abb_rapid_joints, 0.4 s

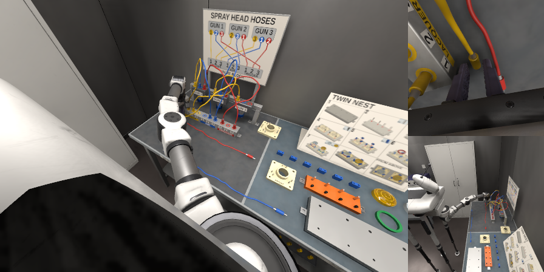R joints -61 91 102 30 85 80 128, 740 542 34, 2 14 -99, -99 14 0, 22. Torso joints 666. Base. Camera 237 42 595, 56 36 -75, 53 -85 0
MoveAbsJ [-60.7,90.8,102.1,30.4,85.5,79.8,128.3], vmax, fine, tool0;
g_MoveTo 22.2;
Set_torso [665.6];
Set_base [0.0,0.0,0.0];

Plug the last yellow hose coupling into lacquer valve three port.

MoveAbsJ [-62.6,89.9,102.6,34.8,86.0,78.3,125.8], vmax, fine, tool0;
